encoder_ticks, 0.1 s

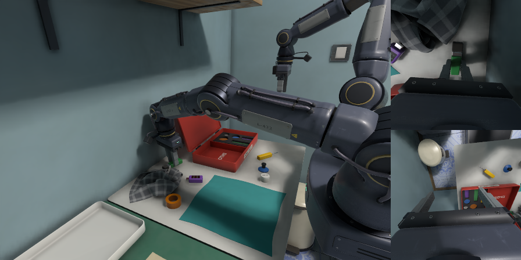R joints 19 -1 -5 109 -20 65 -16, 329 -395 249, 0 0 -100, 0 100 0, 110. L joints -11 85 8 29 -20 72 -89, 661 10 22, -4 -14 -99, 95 -31 1, 23. Torso joints 536. Base. Camera 190 631 451, 47 -81 -36, -87 -49 -4
2259,2038,1990,3289,1817,2787,1865,110,1927,3015,2138,2374,1816,2869,1038,23,536,0,0,2048

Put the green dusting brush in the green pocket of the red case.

2259,2038,1990,3289,1817,2787,1865,110,1925,2987,2138,2408,1817,2866,1044,0,537,0,0,2048
